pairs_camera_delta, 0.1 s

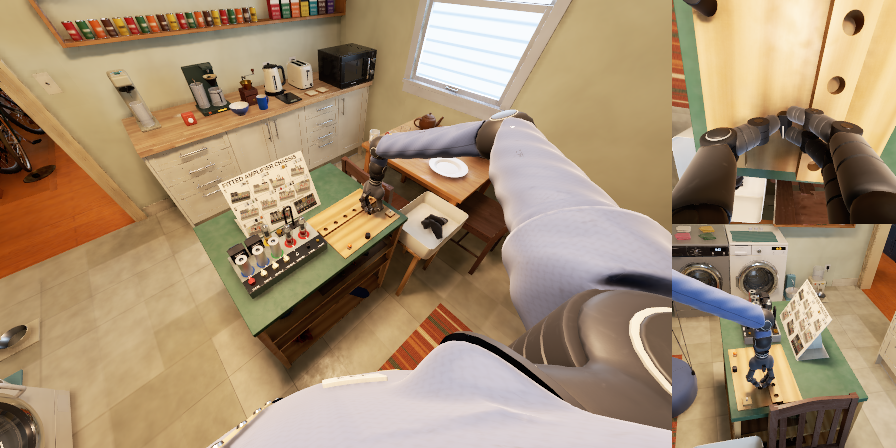R 180 -78 1173, -1 65 76, -71 -54 45, 7, tips 0 -17 176, 15 13 178, -15 12 177. Base. Head -17 49. Camera 1717, 1 -65 -76

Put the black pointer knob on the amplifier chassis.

position x=+0 y=+0 z=+0 grip=-7 thumb thumb_x=+0 thumb_y=+23 thumb_z=-11 index index_x=+0 index_y=-17 index_z=-7 middle middle_x=+0 middle_y=-16 middle_z=-7 | base forward=+0 left=+0 turn_left=+0.0
